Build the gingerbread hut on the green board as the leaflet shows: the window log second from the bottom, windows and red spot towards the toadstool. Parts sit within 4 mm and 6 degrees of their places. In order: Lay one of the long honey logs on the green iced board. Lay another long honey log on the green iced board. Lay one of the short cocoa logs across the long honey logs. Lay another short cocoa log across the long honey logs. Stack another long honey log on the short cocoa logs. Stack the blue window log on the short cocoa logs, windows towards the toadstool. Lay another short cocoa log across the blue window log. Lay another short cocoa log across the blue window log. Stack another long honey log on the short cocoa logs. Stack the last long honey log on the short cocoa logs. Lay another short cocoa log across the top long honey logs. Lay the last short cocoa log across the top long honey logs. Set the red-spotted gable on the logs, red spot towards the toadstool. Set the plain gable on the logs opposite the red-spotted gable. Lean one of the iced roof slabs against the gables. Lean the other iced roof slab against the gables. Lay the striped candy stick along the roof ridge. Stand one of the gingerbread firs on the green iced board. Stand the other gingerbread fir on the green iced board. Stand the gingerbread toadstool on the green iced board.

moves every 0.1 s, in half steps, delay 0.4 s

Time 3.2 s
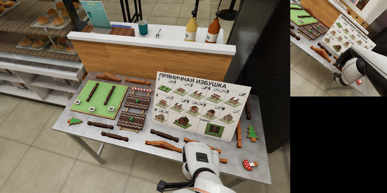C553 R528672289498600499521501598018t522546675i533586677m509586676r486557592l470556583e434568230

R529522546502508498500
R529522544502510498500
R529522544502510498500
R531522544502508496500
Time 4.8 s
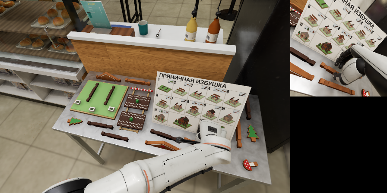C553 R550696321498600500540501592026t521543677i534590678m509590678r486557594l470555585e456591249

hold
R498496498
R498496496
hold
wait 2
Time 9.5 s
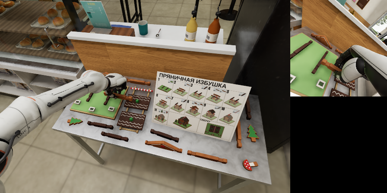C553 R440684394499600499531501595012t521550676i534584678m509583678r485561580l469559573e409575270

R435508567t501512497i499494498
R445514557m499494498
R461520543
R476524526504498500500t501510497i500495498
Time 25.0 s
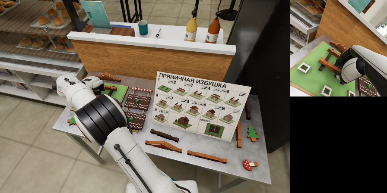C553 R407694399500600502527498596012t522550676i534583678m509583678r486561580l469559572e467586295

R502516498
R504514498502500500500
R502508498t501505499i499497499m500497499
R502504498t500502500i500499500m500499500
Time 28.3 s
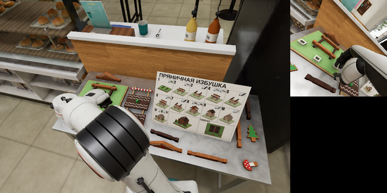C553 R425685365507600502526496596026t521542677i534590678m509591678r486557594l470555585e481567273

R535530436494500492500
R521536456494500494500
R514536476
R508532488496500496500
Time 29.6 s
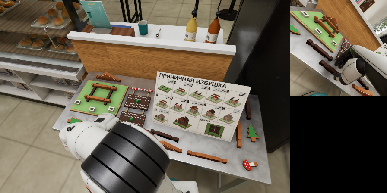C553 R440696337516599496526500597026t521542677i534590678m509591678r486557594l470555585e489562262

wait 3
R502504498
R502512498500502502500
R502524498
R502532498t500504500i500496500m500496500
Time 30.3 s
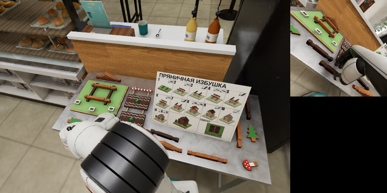C553 R440696337516599496526500597026t521542677i534590678m509591678r486557594l470555585e489562262

R502528498t500506500i500494500m500494500
R502518500i500494500m500494500
Rt500502499i500498499m500498499
Rt501506499i500496499m500497499r500500499l501500499
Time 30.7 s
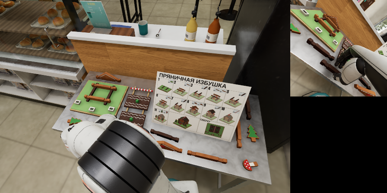C553 R440700337515599496527500596026t521543677i534590678m509590678r486557594l470555585e487562263

R502498498t501511497i499494498m499495498r500500496l501501496
Rt501514496i499493498m499493497
R502496500r500500496l501501496
R502480500t501511497m500494498r500500496l501501496
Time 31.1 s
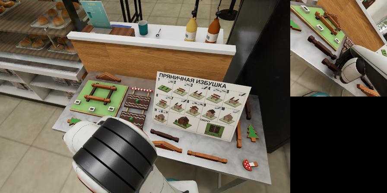C553 R440704337515599496527500596015t521548676i534584678m509584678r486557594l470555585e484564265

R502460502500498500500t501511497i499493498r500500496
R500438506500488500500r500501496l500501497
R498424516500478500500t501510497i499494498m500495498r499501496l500501497
R496420530500470500500t501509497i499496498m500496498r499501496l500501497
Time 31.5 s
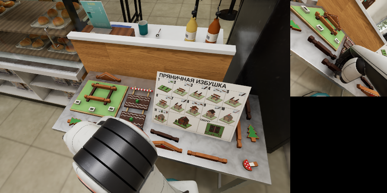C553 R440703337515599496527500596011t521550676i534583678m509583677r486557589l470557580e484564265

R493422546500464500500t501507498i499497499m500497499r499501496l500501497
R489428558500462500500t501506498l500501497
R489434566502462500500t501508498i499495499m499496498r500502498
R487442572502462502500t501509498
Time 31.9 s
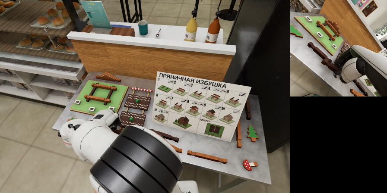C553 R440689339515599498516500599011t521550676i534582678m509583678r486558584l470558575e493560260

R487450574502462502500r500502499
R485454580502460502500
R487460578502462502500t500508498i499496499m500497499
R487466578502464502500t500506498
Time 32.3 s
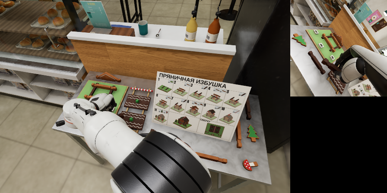C553 R437675353516599502487500599012t521550676i534583678m509583678r486559580l469559572e500559257

R487472574502466502500t500505498i500497499m500498499l500500501
R487478576502468504500t500503499i500498499r500500501l501499502
R487486574502468504500t500504499r500499503l501499503
R487498574502468504500t501507498i499497499m500497499
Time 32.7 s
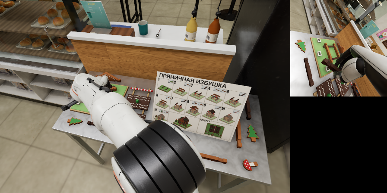C553 R433666370515599507459500591012t521550676i533583678m509583678r486561580l469559572e500560261

R487512572502468504500t501511497i499495498m500496498r499500500l501500500
R487528570502466504500r499501498l500501498
R489552564502462504500t501511497i499494498m500495498r500501497
R491570552502462504500t501512496r500501498
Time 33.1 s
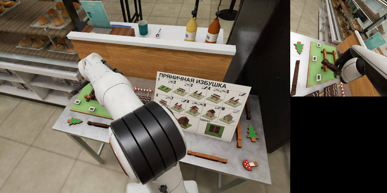C553 R429662387512599510437500578012t521549676i534583678m509583677r486560582l469558574e496562271

R494580534502462504500m500494498
R496580520502462504500
R500568508500466504500t501512497i499493498
R500554500500472504500
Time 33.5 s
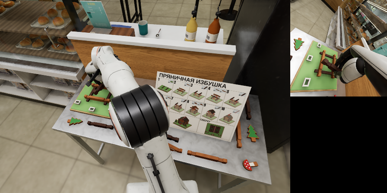C553 R426670402509599514419499558011t521550676i533582678m509583677r486560580l469559573e492570287

R500538498500482504500
R500528496
R502514496t501509497i499496498m499496498
Rt501507498i499496499m499497499
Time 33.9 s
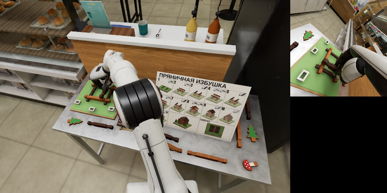C553 R425685407504599516406498534011t521550676i534582678m509583678r486561580l469559573e490579300

Rt501506498i499497499
Rt501507498i499496499
R502498498500498500500
Rt501508498m500496498
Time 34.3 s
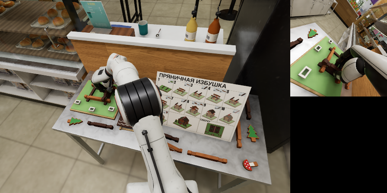C553 R425690407502599516404497529011t521550676i534582678m509583678r486561580l469559573e489582304

R502502498
R504508496
R504516496
R502518498
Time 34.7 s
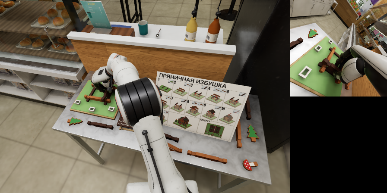C553 R425690407502599516404497529012t521550676i533583678m509583678r486561580l469559573e489582304

R502516498
R502510498t500508498
R502506498t500504499i500498499m500498499
Rt500499500i500501500m500501500
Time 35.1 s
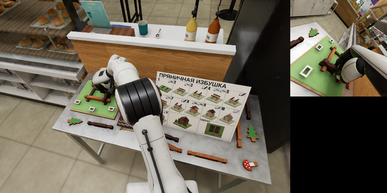C553 R426693406502599516404497529012t521550676i533583678m509583677r486561580l469559573e489582305

hold
Rt500498500i500502500m500502500
Rt500498500i500503500m500502500
Rt500497500i500504500m500504500
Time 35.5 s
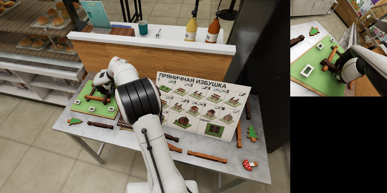C553 R425695406502599516404497529013t521549676i534583678m509583678r486561580l469559573e489583306

Rt500497500i500504500m500504500r500499502l500499502
Ri500503500r500498506l500500504
Rr500499504l501497507
Rt501499500r500498509l501499504
Rm500501500l502497505
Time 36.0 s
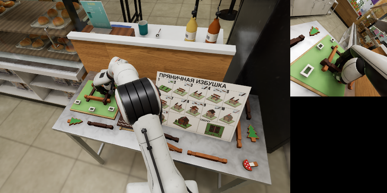C553 R425696406502599516404497529019t521546676i533586678m509586678r486561580l469559573e489583306

Rr500499507l501498504
Rr500500503l501498504
Rr500500502l500500502
Rl500501502
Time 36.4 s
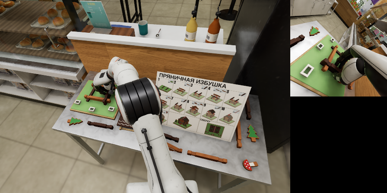C553 R425696406502599516404497529023t521544676i533589678m509589678r486559586l469557579e489583306

hold
hold
R502496496
hold
hold
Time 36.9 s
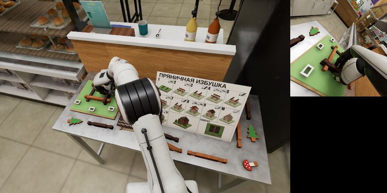C553 R425696406502599516404497529024t521544676i533589678m509590678r486557594l469555585e489583306

R502494498
R502476498
R508456500t500499500i500501500
R532444504
R560444507
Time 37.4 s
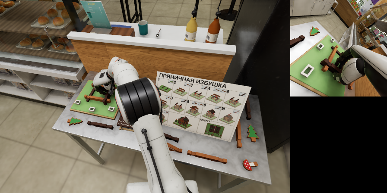C553 R425695406502599516404497529024t521544676i533589678m509590678r486557594l469556585e489583305

R586456513
R600468515
R606476517
R610478516498500498500
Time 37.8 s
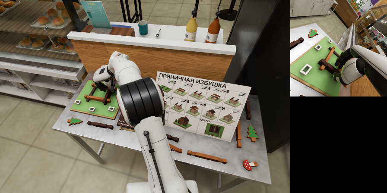C553 R430686407502599517404497529026t521543676i533590678m509590678r486557594l469556585e491580303

R610480516498500496500
R608482515
R610484510498500496500
R612486506
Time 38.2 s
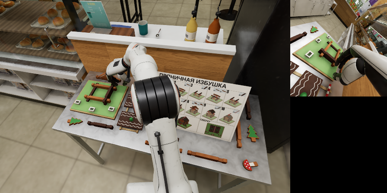C553 R451680411502599517404497528026t521543676i533590678m509590678r486557594l469556585e499577301

R614488502498500496500
R612492498498500494500
R612496492
R612496488498500496500
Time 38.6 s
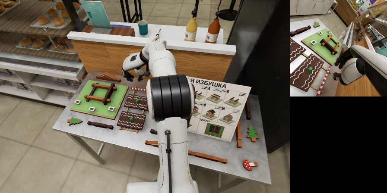C553 R474676414503599516404498528026t521543676i533590678m509590678r486557594l469556585e508577302

R612498484498498496500
R610502482498500496500
R608506479498500496500
R608506475496500496500
